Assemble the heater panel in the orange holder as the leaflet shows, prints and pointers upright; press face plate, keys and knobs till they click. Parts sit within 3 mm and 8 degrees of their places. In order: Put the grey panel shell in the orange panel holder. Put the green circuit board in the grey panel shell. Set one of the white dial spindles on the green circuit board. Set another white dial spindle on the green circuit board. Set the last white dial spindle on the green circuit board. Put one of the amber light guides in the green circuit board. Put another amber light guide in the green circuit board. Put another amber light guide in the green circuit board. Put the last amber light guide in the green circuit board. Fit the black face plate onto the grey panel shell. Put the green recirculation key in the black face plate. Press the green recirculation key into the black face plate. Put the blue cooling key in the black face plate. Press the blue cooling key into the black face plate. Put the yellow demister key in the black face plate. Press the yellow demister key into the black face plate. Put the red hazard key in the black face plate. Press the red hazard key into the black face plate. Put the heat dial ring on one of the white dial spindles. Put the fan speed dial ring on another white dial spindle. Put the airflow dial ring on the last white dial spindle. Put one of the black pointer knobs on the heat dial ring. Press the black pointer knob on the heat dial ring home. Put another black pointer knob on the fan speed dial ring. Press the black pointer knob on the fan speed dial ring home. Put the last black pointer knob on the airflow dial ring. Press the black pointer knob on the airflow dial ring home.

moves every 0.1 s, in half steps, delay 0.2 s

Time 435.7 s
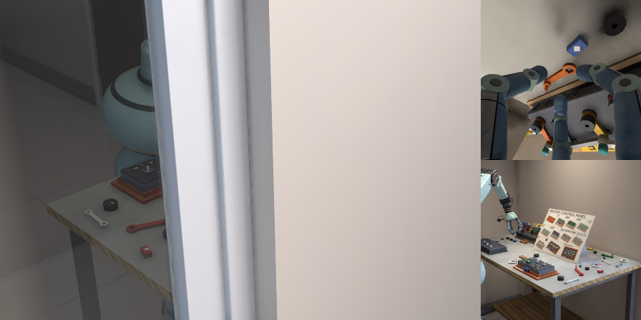C526 R594704749491596475589497455039t500474647i524514647m475514647e523602771

R510500506522474497500t500498501
R510504504520476495500
R510508504518478495500
R506514504514484496500i501500500
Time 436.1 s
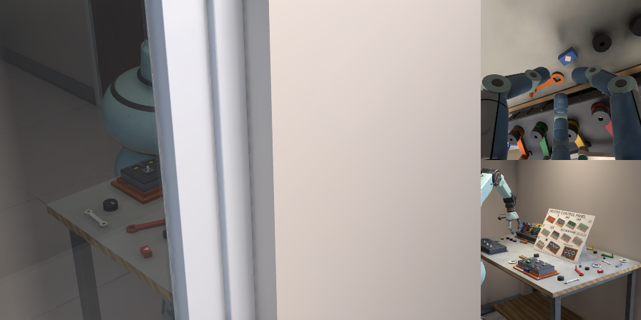C526 R596704751496599490596501473032t500475646i520512646m479512646e522601767

R504516502508492496500
R502510500
R500504500
hold
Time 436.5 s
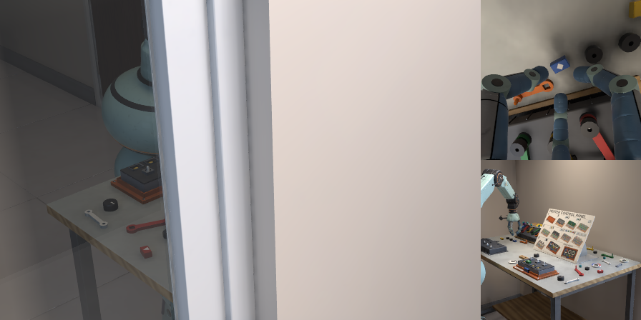C526 R598707752500600500599500485034t500475647i522513647m479512646e522603765

hold
hold
R500514500
R502530500
R502542498
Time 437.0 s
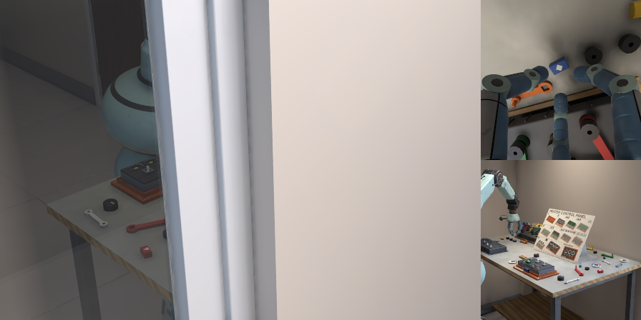C526 R598707752500600500599500485034t500475647i522513646m479512646e522603765

R502546498
R502542498
R502526500
R498512500
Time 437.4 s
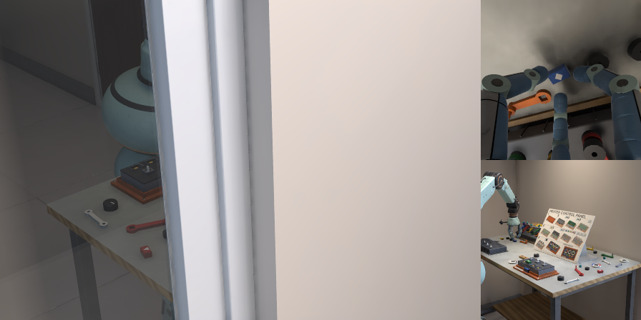C526 R598715752500600500599500485034t500475647i522513646m479512646e524608764

R498504500
hold
Rt500506500i496498500m504498500
hold
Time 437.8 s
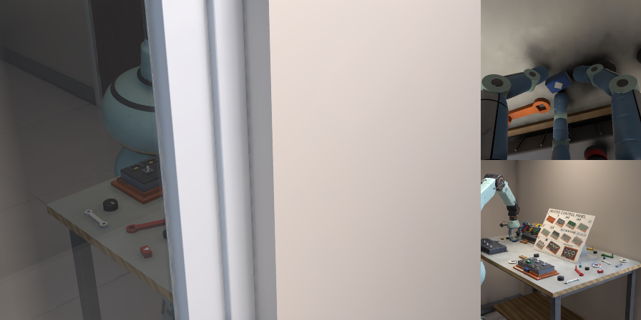C526 R598719752500600500599500485034t500475647i522513646m479512646e525610764

Rt500506500i496498500m504498500
Rt500506500i496497500m504498500
Rt500506500i496497500m504498500
Rt500506500i496497500m504498500
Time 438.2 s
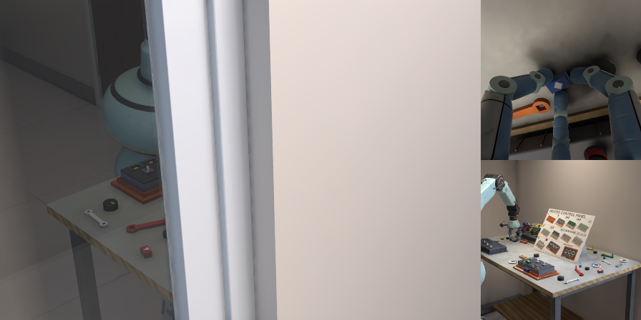C526 R598719752500600500599500485024t500481647i518511647m482510646e525610764

Rt500500499i498499500m499500500
Rt500504498i496498498m505497498
Rt500508496i492495495m509494495
hold
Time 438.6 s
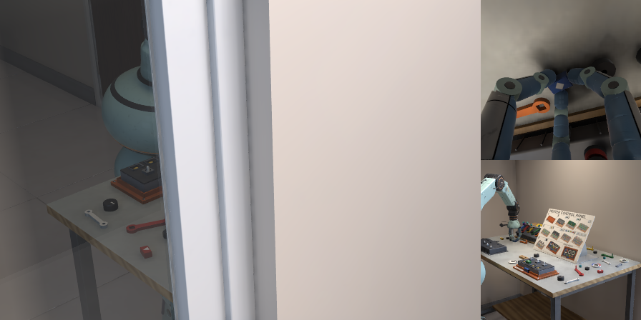C526 R598719752500600500599500485020t500484647i516509647m483510647e525610764

hold
Ri494497497m508494496
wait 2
R500484500
R496466500
